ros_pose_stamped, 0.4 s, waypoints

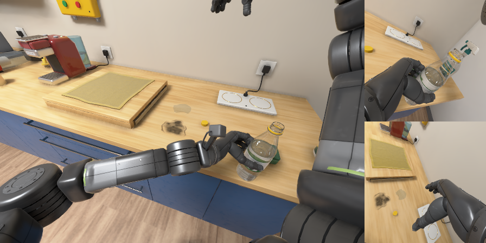R 470 -361 407, 0 0 -100, 100 0 0, 96, tips 15 -12 123, 21 106 124, 4 106 125, -13 107 122, -28 104 102. L 223 -349 97, -64 -69 -33, -73 68 0, 60, tips 15 -7 124, 21 -83 125, 4 -82 125, -12 -82 122, -27 -87 109. Head -27 36. Camera 122 -44 413, 65 -37 -66, -46 -89 5
right_pose: {position: {x: 0.4696, y: -0.3605, z: 0.4066}, orientation: {x: -0.708, y: -0.707, z: 0.000, w: 0.002}}
right_gripper: {position: 0.0960}
right_thumb: {thumb_x: 0.0149, thumb_y: -0.0120, thumb_z: 0.1231}
right_index: {index_x: 0.0211, index_y: 0.1056, index_z: 0.1242}
right_middle: {middle_x: 0.0039, middle_y: 0.1063, middle_z: 0.1253}
right_ring: {ring_x: -0.0126, ring_y: 0.1067, ring_z: 0.1216}
right_little: {little_x: -0.0282, little_y: 0.1043, little_z: 0.1022}
left_pose: {position: {x: 0.2231, y: -0.3491, z: 0.0969}, orientation: {x: 0.325, y: -0.747, z: 0.232, w: 0.532}}
left_gripper: {position: 0.0601}
left_thumb: {thumb_x: 0.0153, thumb_y: -0.0075, thumb_z: 0.1242}
left_index: {index_x: 0.0210, index_y: -0.0829, index_z: 0.1255}
left_middle: {middle_x: 0.0042, middle_y: -0.0823, middle_z: 0.1254}
left_ring: {ring_x: -0.0123, ring_y: -0.0817, ring_z: 0.1215}
left_little: {little_x: -0.0272, little_y: -0.0872, little_z: 0.1092}
head: {pan: -0.479, tilt: 0.626}

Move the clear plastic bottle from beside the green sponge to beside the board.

right_pose: {position: {x: 0.4695, y: -0.3604, z: 0.4067}, orientation: {x: -0.708, y: -0.707, z: 0.000, w: 0.001}}
left_pose: {position: {x: 0.2226, y: -0.3490, z: 0.0970}, orientation: {x: 0.324, y: -0.747, z: 0.232, w: 0.532}}
left_gripper: {position: 0.0403}
left_thumb: {thumb_x: 0.0174, thumb_y: -0.0431, thumb_z: 0.1182}
left_index: {index_x: 0.0201, index_y: -0.0662, index_z: 0.1234}
left_middle: {middle_x: 0.0042, middle_y: -0.0753, middle_z: 0.1242}
left_ring: {ring_x: -0.0124, ring_y: -0.0766, ring_z: 0.1216}
left_little: {little_x: -0.0272, little_y: -0.0802, little_z: 0.1092}
